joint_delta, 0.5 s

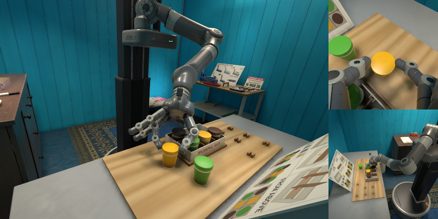R joints -45 106 -58 110 153 29 28, 596 -263 78, 46 -61 -64, -80 -61 0, 47, tips 0 -37 176, 30 123 158, 0 34 178, -30 124 158. Torso joints 924. Base. Camera 880 -559 341, -70 63 -34, 65 76 8

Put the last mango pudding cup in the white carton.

R488490484524461516524484t500503499i500494505m500494499r500494505 B500500500
